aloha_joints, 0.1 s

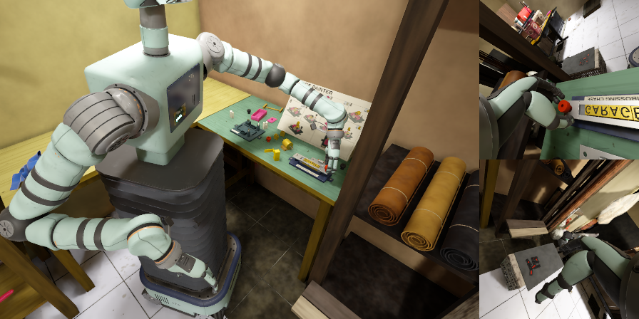R joints -36 31 2 141 39 -69 34, 242 -321 66, 0 0 -100, 100 0 0, 81, tips 13 -10 103, 18 89 104, 3 90 105. L joints 52 51 -57 66 123 -63 -49, 541 247 57, 0 2 -100, -28 96 2, 35, tips 13 -15 104, 20 -63 106, 5 -63 105. Torso joints 256. Base. Camera 439 -581 725, -23 73 -64, 95 30 0
[0.911, 0.885, -0.986, 1.159, 2.139, -1.105, -0.861, 0.43, 0.013, -0.015, 0.104, 0.020, -0.063, 0.106, 0.005, -0.063, 0.105, -0.626, 0.546, 0.043, 2.456, 0.677, -1.203, 0.600, 1.00, 0.013, -0.010, 0.103, 0.018, 0.089, 0.104, 0.003, 0.090, 0.105, 0.256, 0.000, 0.000, 0.000]

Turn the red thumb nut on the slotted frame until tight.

[0.897, 1.000, -1.109, 1.404, 1.727, -0.720, -0.262, 0.43, 0.013, -0.016, 0.104, 0.020, -0.063, 0.106, 0.006, -0.063, 0.105, -0.623, 0.546, 0.042, 2.454, 0.678, -1.204, 0.600, 1.00, 0.013, -0.010, 0.103, 0.018, 0.089, 0.104, 0.003, 0.090, 0.105, 0.256, 0.000, 0.000, 0.000]
